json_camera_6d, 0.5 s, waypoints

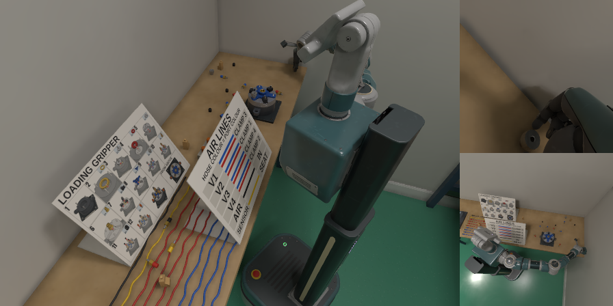R 347 -460 1595, 0 68 74, 8 -73 67, 20, tips 15 22 124, 16 71 126, 6 44 74, -10 40 66, -21 39 59. Base. Camera 884, 0 -68 -73
{"arm": {"position": [0.347, -0.460, 1.595], "rotation": [-0.997, -0.057, 0.056, 0.079, -0.734, 0.675], "gripper": 0.020, "thumb": [0.015, 0.022, 0.124], "index": [0.016, 0.071, 0.126], "middle": [0.006, 0.044, 0.074], "ring": [-0.010, 0.040, 0.066], "little": [-0.021, 0.039, 0.059]}, "base": [0.000, 0.000, 0.000]}

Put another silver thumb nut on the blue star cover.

{"arm": {"position": [0.347, -0.457, 1.598], "rotation": [-0.997, -0.057, 0.055, 0.079, -0.735, 0.673], "gripper": 0.009, "thumb": [0.015, 0.030, 0.124], "index": [0.016, 0.065, 0.125], "middle": [0.006, 0.044, 0.074], "ring": [-0.010, 0.040, 0.066], "little": [-0.021, 0.039, 0.060]}, "base": [0.000, 0.000, 0.000]}
